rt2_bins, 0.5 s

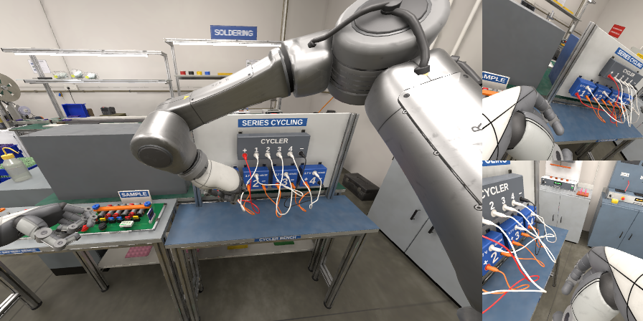R 507 15 1059, 41 8 -91, -4 -99 -10, 14, tips 16 29 122, 18 72 124, 7 47 80, -11 43 72. L 441 339 1022, -11 -88 -47, -99 8 9, 11, tips 17 -31 122, 18 -70 123, 7 -47 80, -11 -43 71. Base. Camera 146 -4 1340, 90 -7 -44, -8 -100 0

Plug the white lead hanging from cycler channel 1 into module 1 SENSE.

1 128 128 128 128 128 128 220 128 128 128 128 128 128 128 128 128 128 128 128 128 128 128 128 128 128 229 128 128 128 128 128 128 128 128 128 128 128 128 128 128 128
